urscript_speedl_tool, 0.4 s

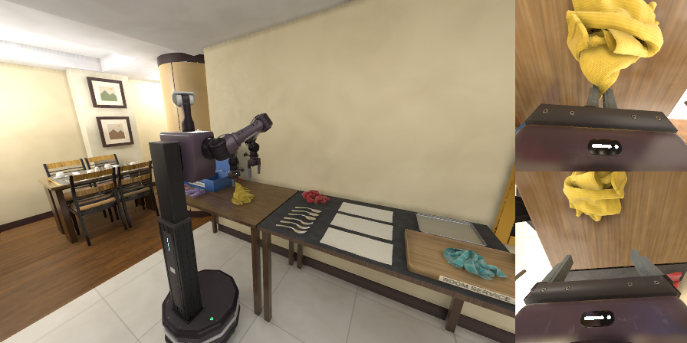R -34 414 1440, 0 100 0, 55 0 83, 110. L -210 546 1569, 0 100 0, -55 0 -84, 6. Base. Camera 656, -1 26 96, 100 3 0

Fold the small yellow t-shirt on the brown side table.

speedl(in_tool([-0.001, 0.001, -0.002, 0.00, 0.03, 0.00]), a=5) # right
rq_move(0) # right
speedl(in_tool([0.014, 0.003, -0.171, 0.00, 0.00, 0.00]), a=5) # left
rq_move(240) # left
set_base([0.000, 0.000, 0.000])
